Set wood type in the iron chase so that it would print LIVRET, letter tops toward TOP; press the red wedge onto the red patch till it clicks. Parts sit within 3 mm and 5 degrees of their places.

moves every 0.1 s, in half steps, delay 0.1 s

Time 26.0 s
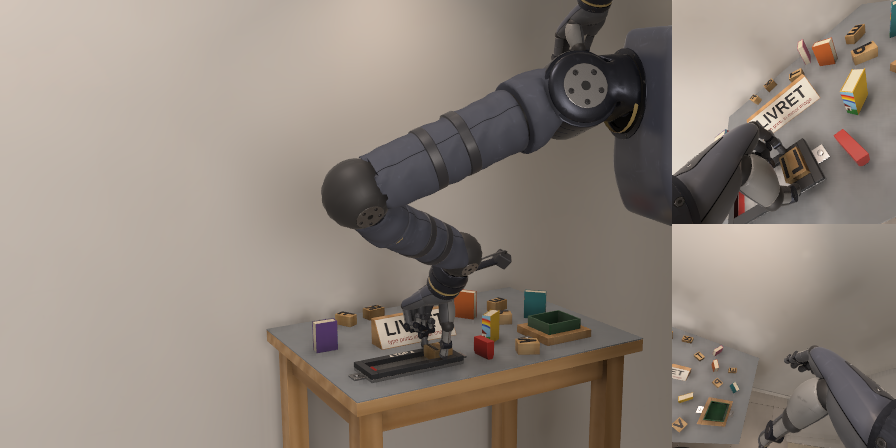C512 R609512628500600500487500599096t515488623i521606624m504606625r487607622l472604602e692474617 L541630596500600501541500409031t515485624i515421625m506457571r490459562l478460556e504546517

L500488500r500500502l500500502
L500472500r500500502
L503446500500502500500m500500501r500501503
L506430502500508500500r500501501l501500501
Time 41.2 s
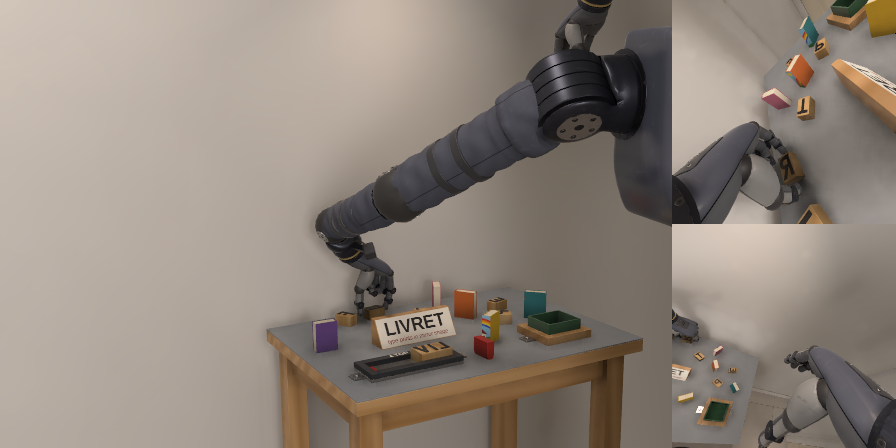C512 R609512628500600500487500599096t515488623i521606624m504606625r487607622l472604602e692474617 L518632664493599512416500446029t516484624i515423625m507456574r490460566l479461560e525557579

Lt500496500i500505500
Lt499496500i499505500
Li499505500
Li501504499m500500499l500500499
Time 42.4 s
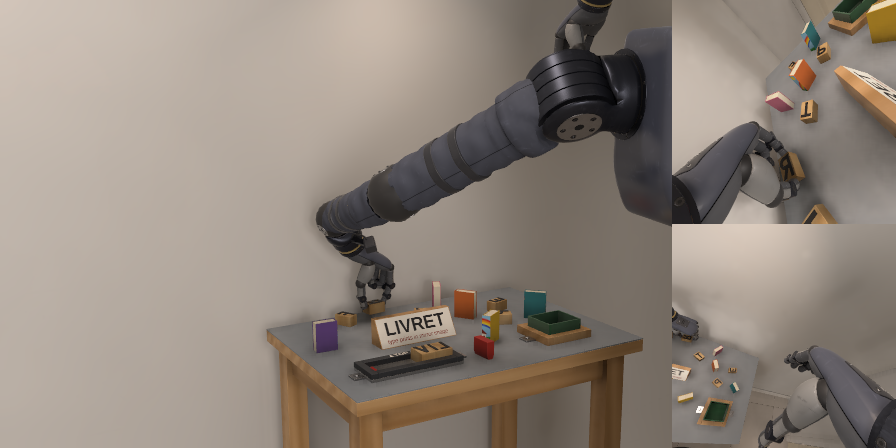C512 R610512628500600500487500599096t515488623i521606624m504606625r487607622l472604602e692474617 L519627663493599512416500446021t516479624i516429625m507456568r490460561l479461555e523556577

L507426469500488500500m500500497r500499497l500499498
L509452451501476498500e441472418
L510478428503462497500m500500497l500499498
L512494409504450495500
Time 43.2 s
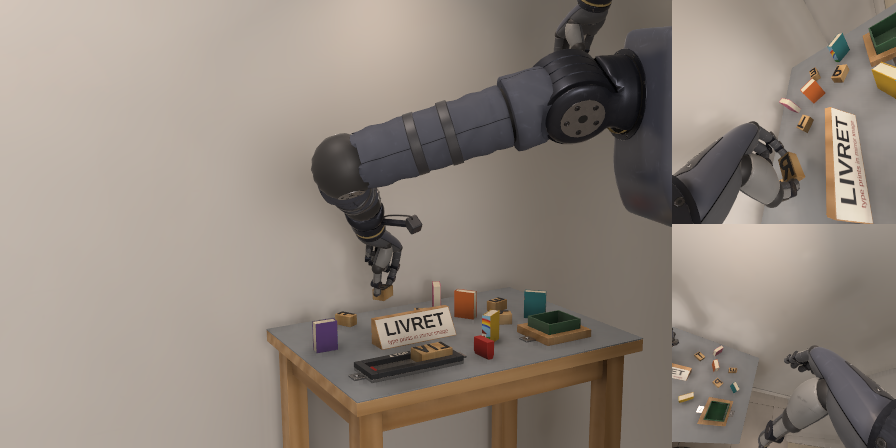C512 R609512628500600500487500599096t515488623i521606624m504606625r487607622l472604602e692474617 L522613636489599511452504413021t516479624i516429625m507455563r490458557l478459551e501540540

L512500432503462497500e492464447
L511500434503462497500e496468455
L511500434504460498500e496464463
L510502431503460500500e496458473
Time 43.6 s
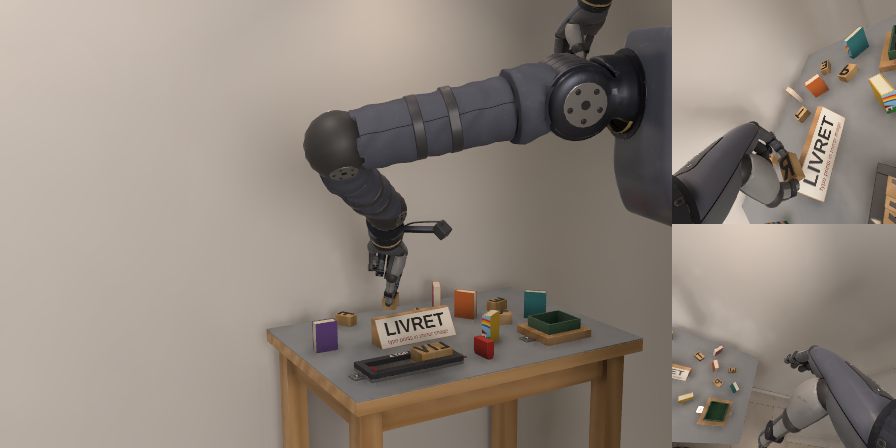C512 R609512628500600500487500599096t515488623i521606624m504606625r487607622l472604602e692474617 L524613621488599510479507402022t516479624i516429625m507455563r490458556l478458551e498531528

L510500431503458500500
L511502424504454501500
L512502409506446499500
L512504406506444499500
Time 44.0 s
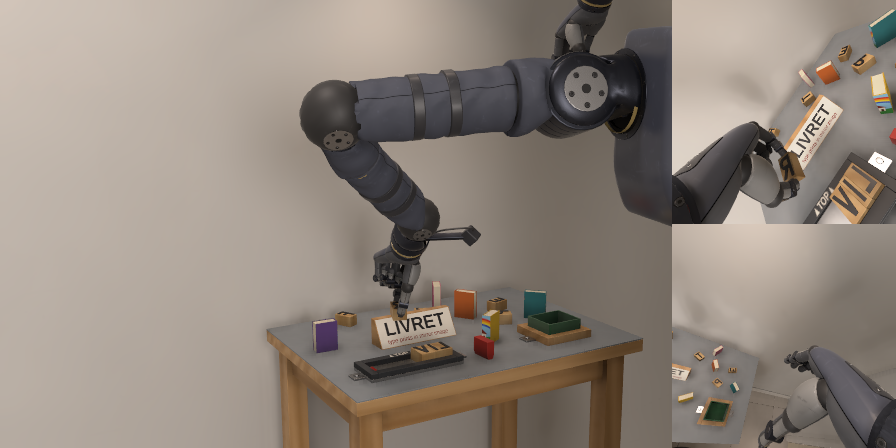C512 R610512628500600500487500599096t515488623i521606624m504606625r487607622l472604602e692474617 L527613605484598509512511401022t516479624i516429625m507455563r490458556l478458551e497520525

L510512425504454501500
L506528448502470501500
L503550474500486500500
L499558492
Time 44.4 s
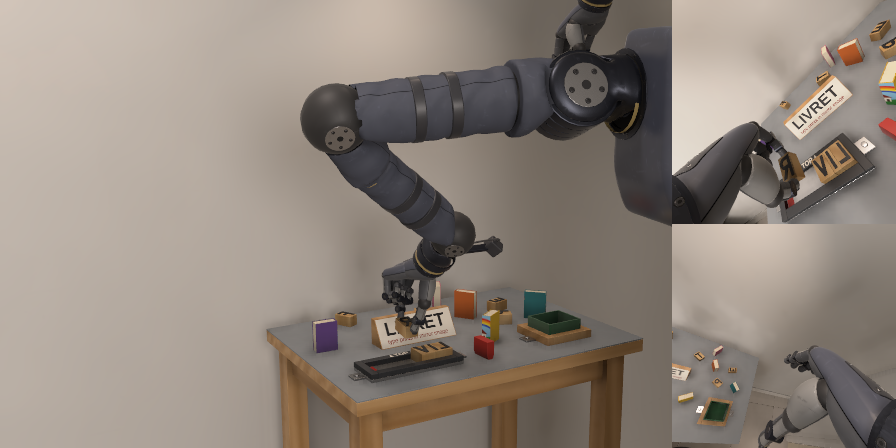C512 R610512628500600500487500599096t515488623i521606624m504606625r487607622l472604602e692474617 L528617590482598507540514409022t516479624i516429625m507455563r490458556l478458551e497522524

L498544499
L500524500
L503510500
hold
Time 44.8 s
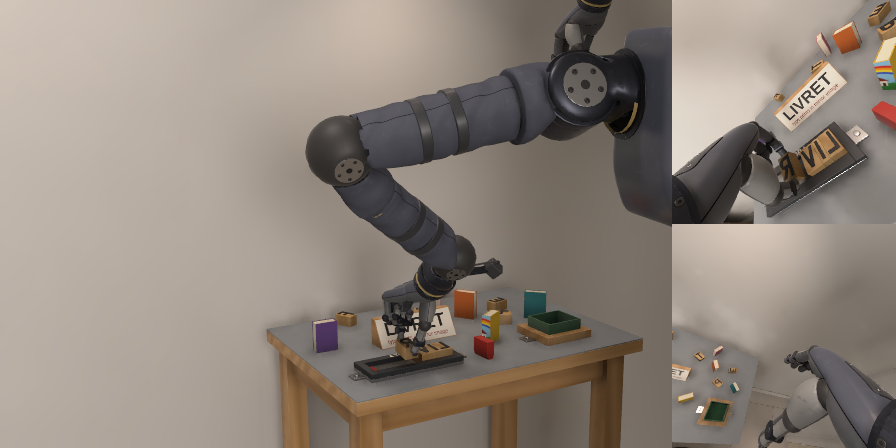C512 R609512628500600500487500599096t515488623i521606624m504606625r487607622l472604602e692474617 L528625590482598507540513409022t516479624i516429625m507455563r490458556l478458551e499532520

hold
hold
L502504501500496503500
L505508504500494503500
L505510504499496502500
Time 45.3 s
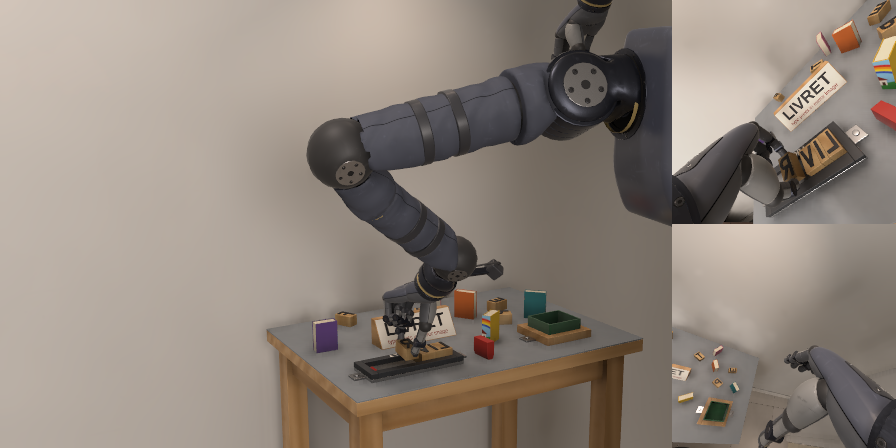C512 R609512628500600500487500599096t515488623i521606624m504606625r487607622l472604602e692474617 L528626590481598507541514410022t516479624i516429625m507455563r490458556l478458551e500534520

L504508501
hold
L503502497
L501502498494500498500
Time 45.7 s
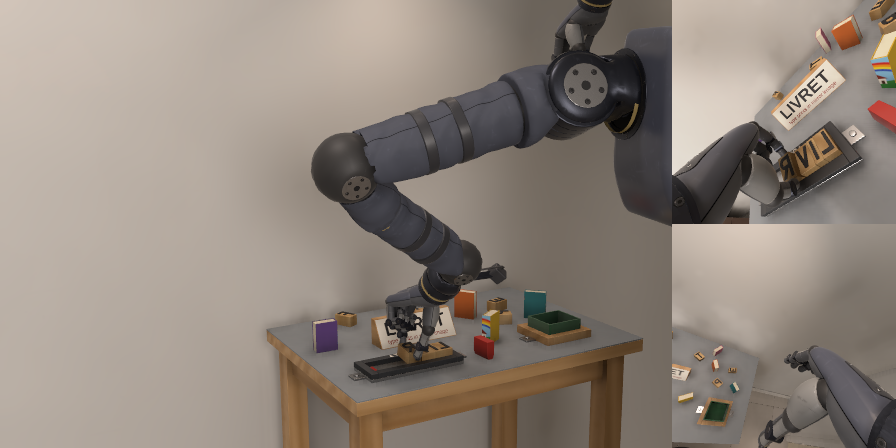C512 R609512628500600500487500599096t515488623i521606624m504606625r487607622l472604602e692474617 L529627591481598506543514411022t516479624i516429625m507455563r490458556l478458551e501538519

L499504502487500494500
L497506503484500492500
L499506504484500492500
L500504503
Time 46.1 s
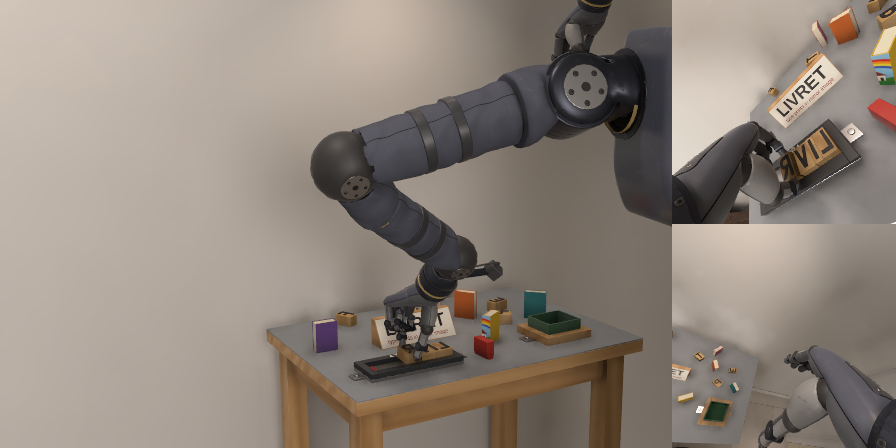C512 R609512628500600500487500599096t515488623i521606624m504606625r487607622l472604602e692474617 L529628591484599498543505410021t516478624i516429625m507455563r490458556l478458551e500537520

L502506501497500497500
L502506501
L503504503t503484497r500499500
L504500501
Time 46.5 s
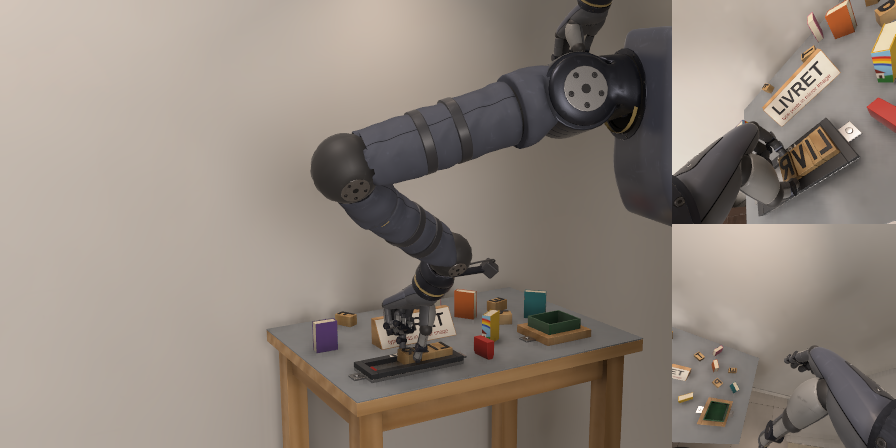C512 R609512628500600500487500599096t515488623i521606624m504606625r487607622l472604602e692474617 L529630591486599494543500410021t516478624i516429625m507455563r490458556l478458551e501538521

L504500501
hold
hold
Lt502487497i501513497
Lt500496499i500504499
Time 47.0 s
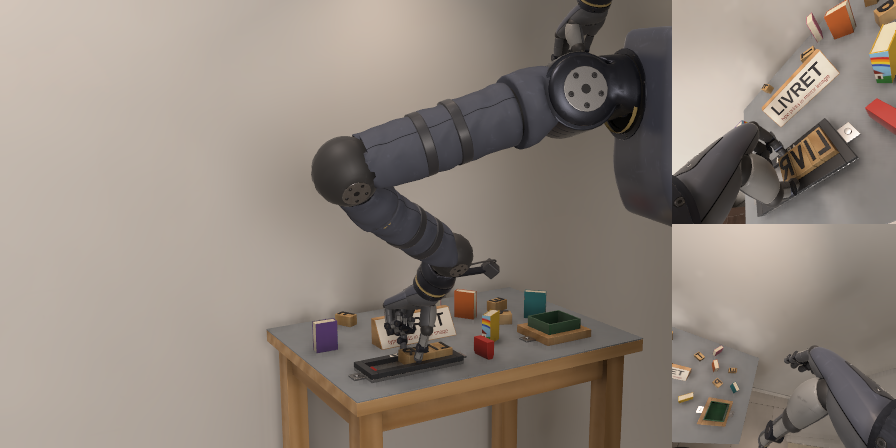C512 R609512628500600500487500599096t515488623i521606624m504606625r487607622l472604602e692474617 L530630591486599494543500410023t515480624i515428625m507455563r490457556l478458551e501539521

Lt500501500i500499500
Lt501502500i501498500
L502500501t501503500i501497500
Lt501504500i501496500
Lt500505500i500494500m500501505r500502503l500502503
Li499494500m500501506r500503504l500501503
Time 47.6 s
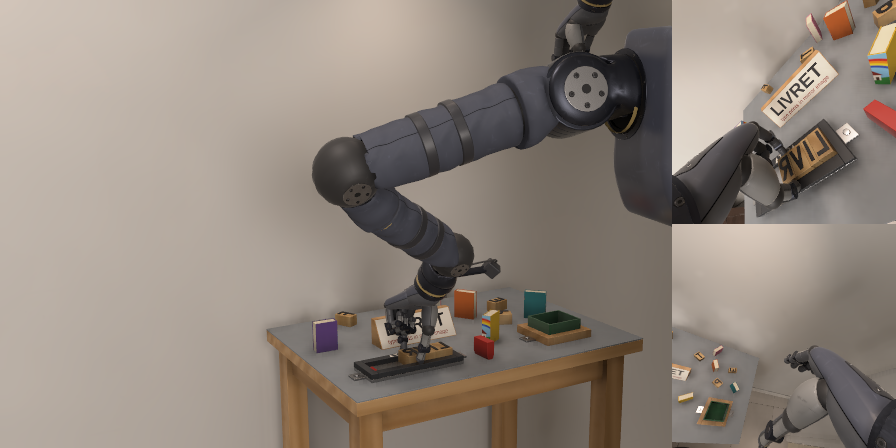C512 R610512628500600500487500599096t515488623i521606624m504606625r487607622l472604602e692474617 L530630591487599494543500410028t516483624i516425625m507455563r490457556l478458551e501539521

Lt499502500i499495500m500500506r500501505l501502506
Li499497500m500500506r500501503l501501503
L500498500i500499500m500500505l501502504
L500488500i500502500m500501504r500500502
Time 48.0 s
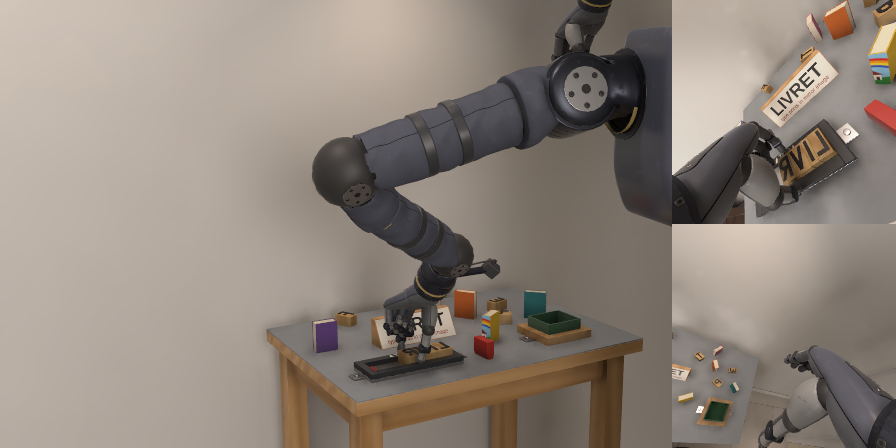C512 R609512628500600500487500599096t515488623i521606624m504606625r487607622l472604602e692474617 L530630592487599494543500410033t515486624i515419625m507456571r490459561l479460556e501539521

L500474500r500500502l500501502
L502450501r500500502l500500502
L508434506500504500500r500500502
L523444529500514500500r500500502
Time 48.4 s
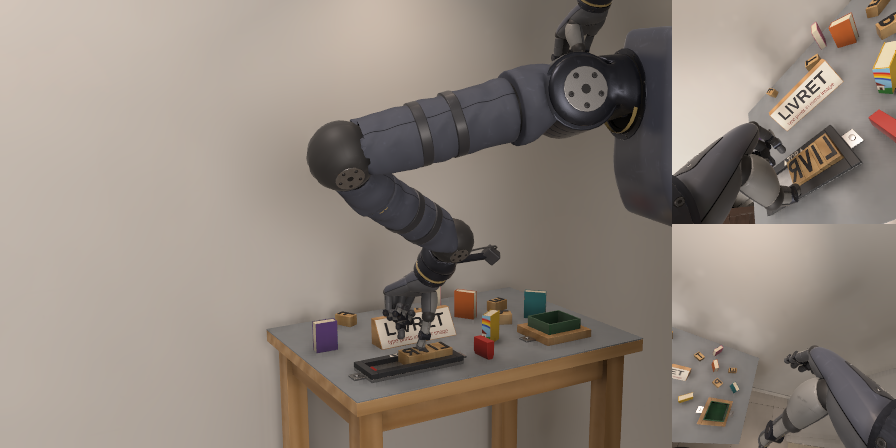C512 R609512628500600500487500599096t515488623i521606624m504606625r487607622l472604602e692474617 L530620592486599494542500409032t515486624i515421625m507457574r490460564l478461559e499530523

L539466553500526500500r500500502
L554488570498536499500
L561498584500542500500
L566500590500544500500
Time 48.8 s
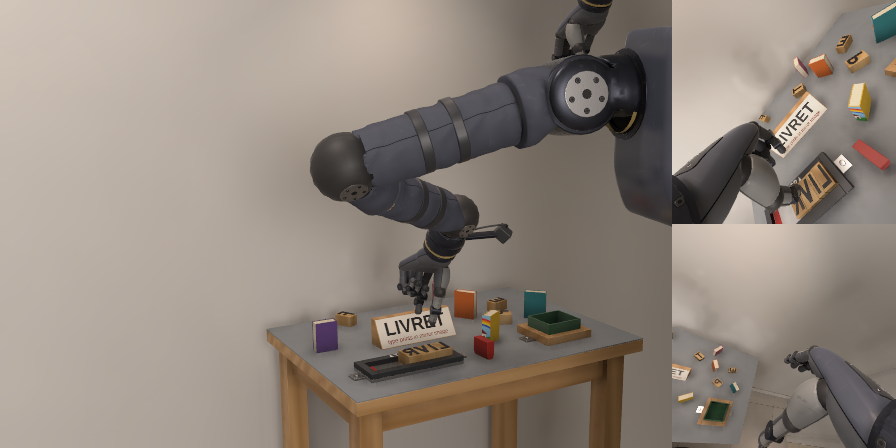C512 R610512628500600500487500599096t515488623i521606624m504606625r487607622l472604602e692474617 L540616604486599496522500403032t515486624i515421625m507457574r490460566l479461559e500538524

L566500590500544500500
L566498590501546498500
L567498589501546498500
L567500589502546501500
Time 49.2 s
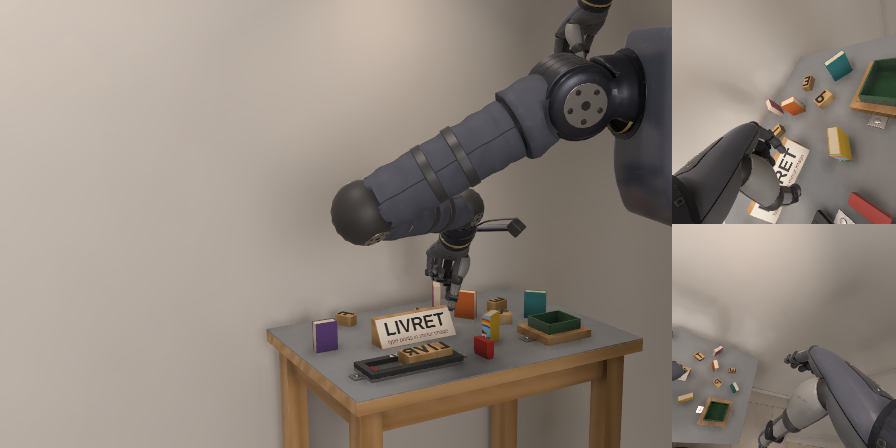C512 R610512628500600500487500599096t515488623i521606624m504606625r487607622l472604602e692474617 L554616624486599501488499401032t515486624i515421625m507457574r490460566l479461559e507556535

L565500587502544501500
L564500589501544498500
L564500589501546498500
L564498589501546498500
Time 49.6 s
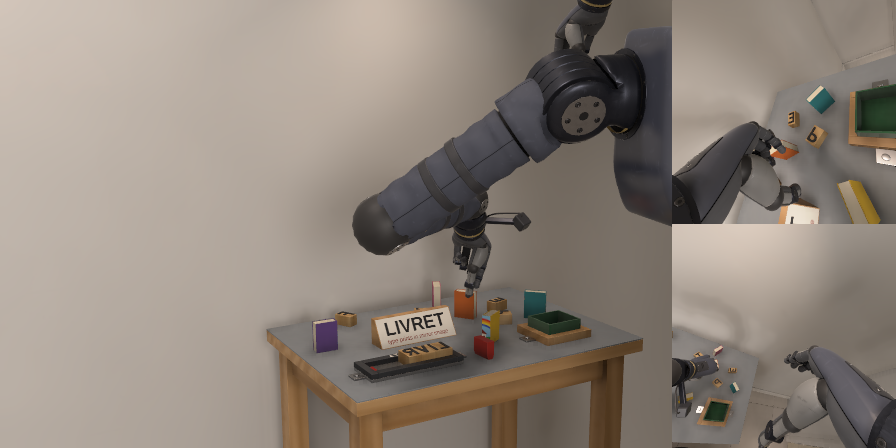C512 R609512628500600500487500599096t515488623i521606624m504606625r487607622l472604602e692474617 L571616646487599507452500412032t515486624i515421625m507457574r490460566l479461559e518565558

L564498589500544500500
L561500584500542500500
L556502574501538498500
L538504552503526500500
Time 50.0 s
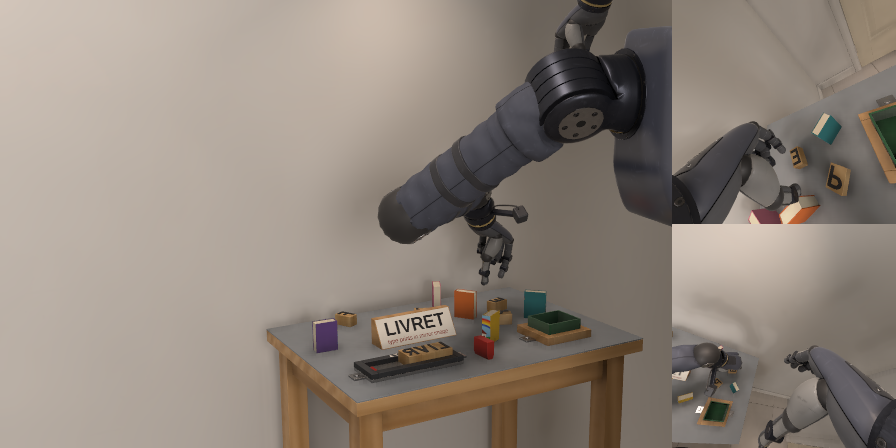C512 R610512628500600500487500599096t515488623i521606624m504606625r487607622l472604602e692474617 L585616665490599510427500432032t515486624i515421625m507457574r490460566l479461559e530564577

L520504526502514501500
L505502509
L502498501501502498500
L498500499
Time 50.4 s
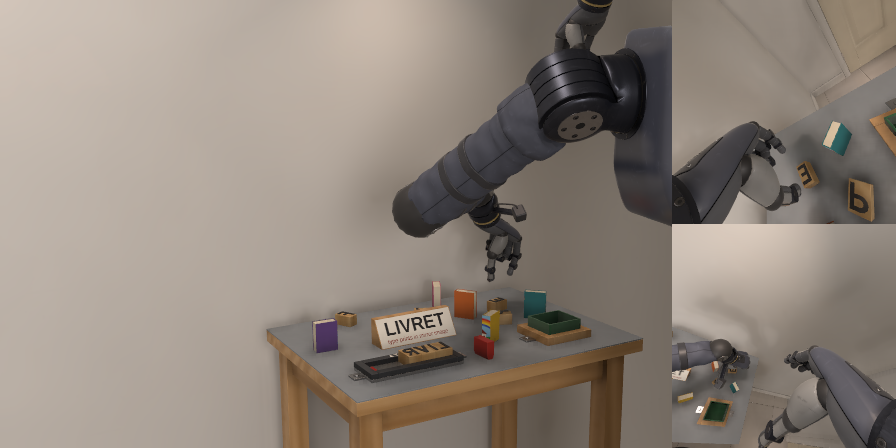C512 R610512628500600500487500599096t515488623i521606624m504606625r487607622l472604602e692474617 L587616669491599511422500437032t515486624i515421625m507457574r490460566l479461559e533564581

hold
hold
L500506500
L497516500
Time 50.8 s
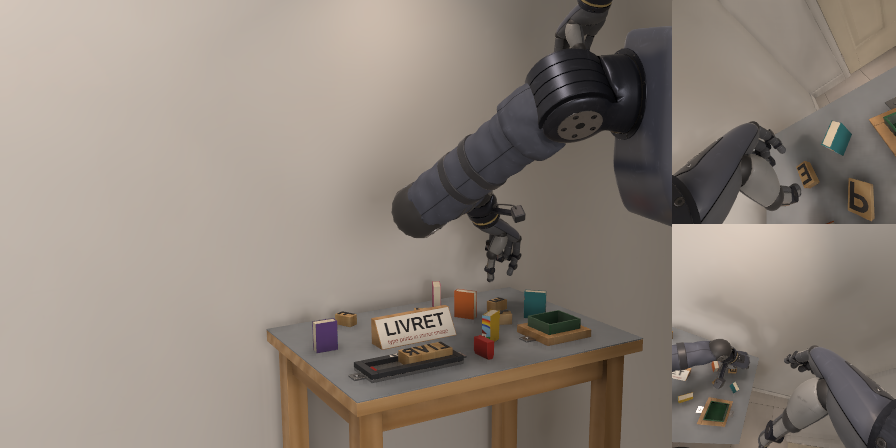C512 R610512628500600500487500599096t515488623i521606624m504606625r487607622l472604602e692474617 L587617669491599511422500437032t515486624i515421625m507457574r490460566l479461559e533564581

L496532502
L496546505
L496554505
L496552505
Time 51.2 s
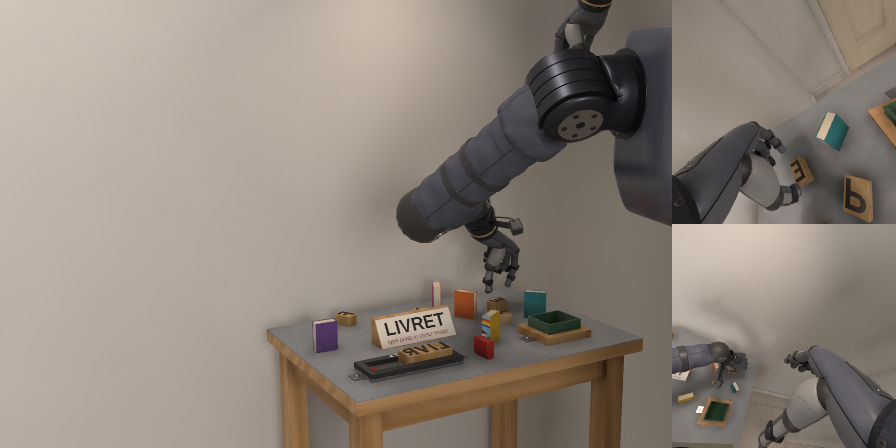C512 R609512628500600500487500599096t515488623i521606624m504606625r487607622l472604602e692474617 L586624669491599511422500437032t515486624i515421625m507457574r490460566l479461559e535566581

L496536505
L499520502
L500508500
hold
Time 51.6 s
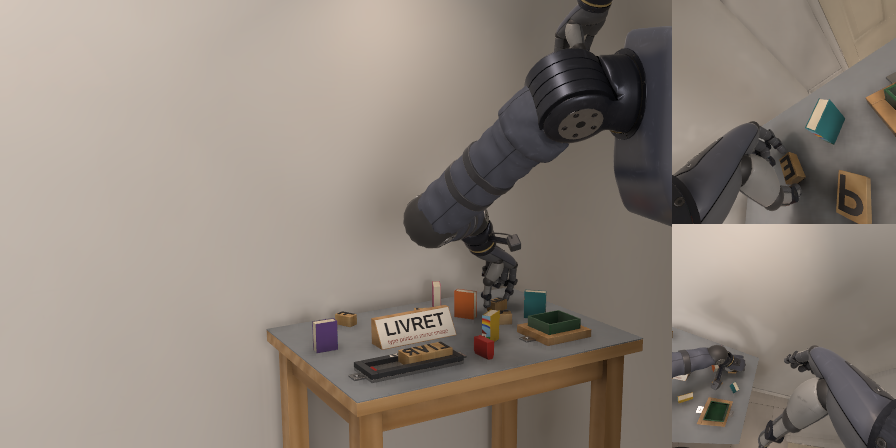C512 R610512628500600500487500599096t515488623i521606624m504606625r487607622l472604602e692474617 L586632670491599511422500437032t515486624i515421625m507457574r490460566l479461559e538569581

hold
Lt500496500i500504500
Lt500495500i500505500
Li500505500
Lt500496500i500505500
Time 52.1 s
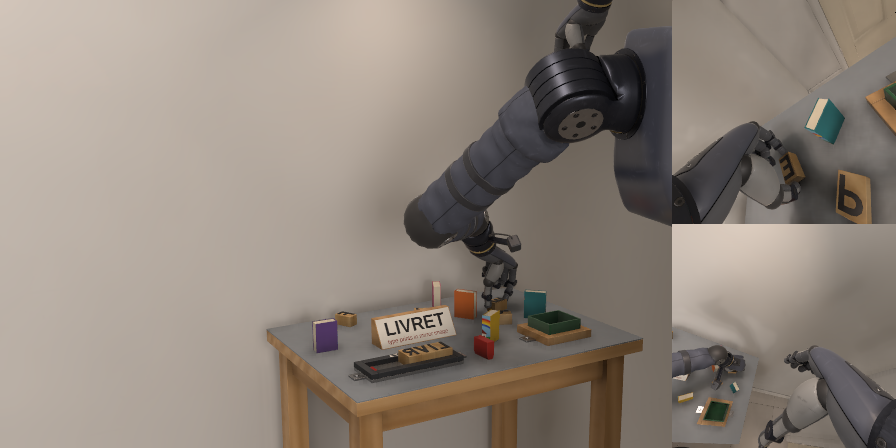C512 R609512628500600500487500599096t515488623i521606624m504606625r487607622l472604602e692474617 L586632670491599511422500437026t515482624i515425625m507457574r490460566l479461559e538569581

Lt500496500i500505500
Li500505500
Li500503500
Lt500491498i501509498m500500498r500500498l500499498
Lt501484497i502515496m500500497r500500497l501500497
Lt501483497i502516496m500500497l501499497
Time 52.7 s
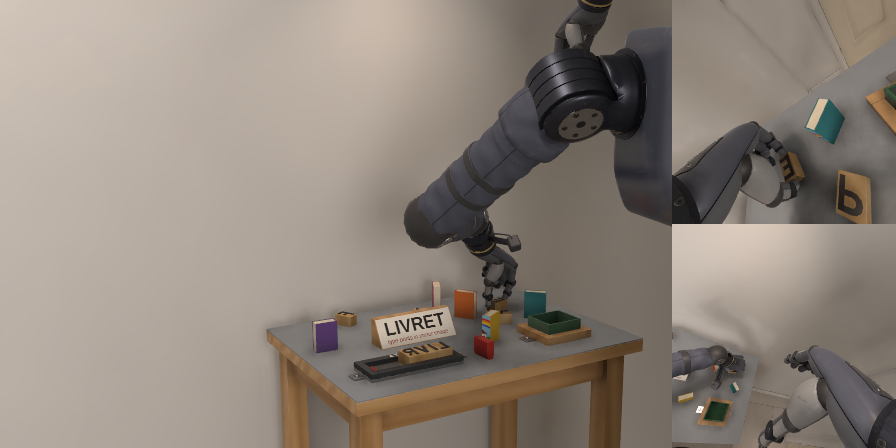C512 R610512628500600500487500599096t515488623i521606624m504606625r487607622l472604602e692474617 L586631670491599511422500437022t515479624i515429625m507457573r490460565l478461558e538569581

L500498500t501482496i502517496m500500497r500500497l501499497
L501486498m500500497r500500497
L504466495m500500497l500500498
L506436492500498500500m500500497r500500497l500500498
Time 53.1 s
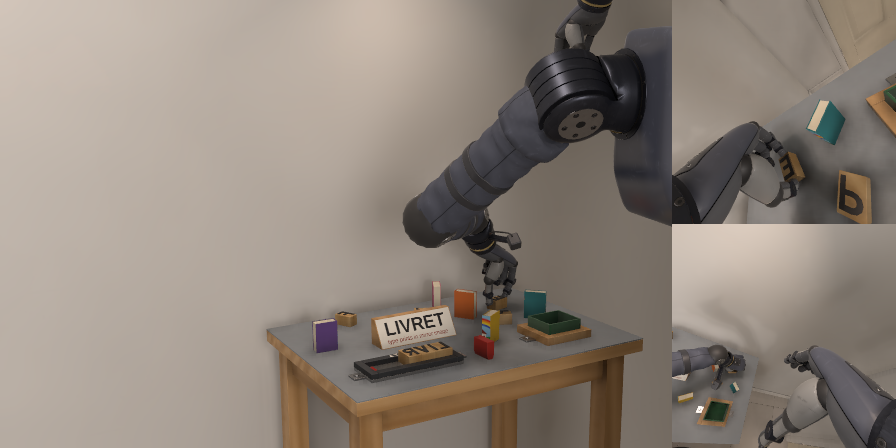C512 R610512628500600500487500599096t515488623i521606624m504606625r487607622l472604602e692474617 L586629670491599511422500437021t515479624i515429625m507457569r490460561l479460555e538569581

L506414487
L489426473500490500500m500500497r500499497l500499498
L470456455501482498500
L451482431501470498500
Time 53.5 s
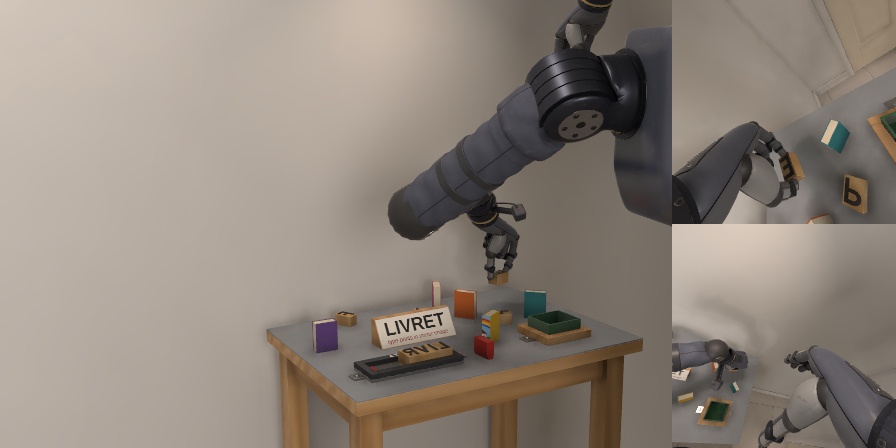C512 R610512628500600500487500599096t515488623i521606624m504606625r487607622l472604602e692474617 L585614665491599511426501433021t515479624i515429625m507457565r490459558l479459553e531565579

L435494415503462497500m500499498r499499499l500499499
L430500409503458497500
L428500408503458497500
L430500409503458497500m500499499r500499499l500500499
